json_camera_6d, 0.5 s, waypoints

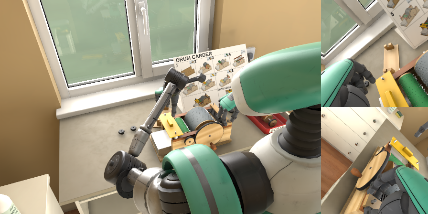R 286 59 1050, 4 78 63, -94 23 -24, 19, tips 16 29 124, 25 63 126, 6 63 126, -10 43 56, -22 42 51. L 39 8 1001, 3 82 58, 32 54 -78, 35, tips 15 -12 124, 15 -81 125, 7 -43 74, -10 -41 66, -21 -39 60. Base. Camera 1655, -5 -80 -59
{"right": {"position": [0.286, 0.059, 1.050], "rotation": [0.331, 0.583, -0.742, -0.943, 0.235, -0.236], "gripper": 0.019, "thumb": [0.016, 0.029, 0.124], "index": [0.025, 0.063, 0.126], "middle": [0.006, 0.063, 0.126], "ring": [-0.010, 0.043, 0.056], "little": [-0.022, 0.042, 0.051]}, "left": {"position": [0.039, 0.008, 1.001], "rotation": [0.946, -0.210, 0.247, 0.323, 0.540, -0.777], "gripper": 0.035, "thumb": [0.015, -0.012, 0.124], "index": [0.015, -0.081, 0.125], "middle": [0.007, -0.043, 0.074], "ring": [-0.010, -0.041, 0.066], "little": [-0.021, -0.039, 0.060]}, "base": [0.000, 0.000, 0.000]}

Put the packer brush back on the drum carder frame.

{"right": {"position": [0.286, 0.059, 1.050], "rotation": [0.331, 0.584, -0.741, -0.943, 0.235, -0.235], "gripper": 0.031, "thumb": [0.016, 0.023, 0.124], "index": [0.025, 0.070, 0.126], "middle": [0.007, 0.070, 0.126], "ring": [-0.010, 0.042, 0.057], "little": [-0.021, 0.041, 0.052]}, "left": {"position": [0.039, 0.008, 1.001], "rotation": [0.946, -0.210, 0.248, 0.323, 0.540, -0.777], "gripper": 0.035, "thumb": [0.015, -0.013, 0.124], "index": [0.015, -0.080, 0.125], "middle": [0.007, -0.043, 0.074], "ring": [-0.010, -0.041, 0.066], "little": [-0.021, -0.039, 0.060]}, "base": [0.000, 0.000, 0.000]}
